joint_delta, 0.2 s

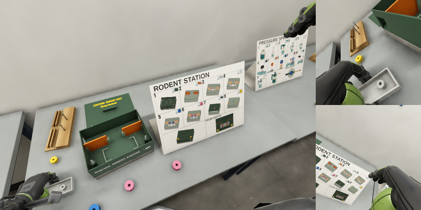R joints 14 99 37 118 104 -99 33, 318 -374 477, 0 0 -100, 100 0 0, 96, tips 15 -12 123, 21 106 124, 4 106 125, -13 107 122, -28 104 102. L joints 67 82 -123 135 -4 -58 105, 294 323 17, 1 1 -100, -98 -19 -1, 43, tips 15 -17 124, 23 -75 125, 6 -75 125, -10 -40 61, -21 -40 55. Torso joints 462. Base. Camera 97 -16 627, 64 -13 -76, -20 -98 0

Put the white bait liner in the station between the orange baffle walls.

L513516510515525501474485t501483497i499509499m500509497r500500497l500500498 B500500500
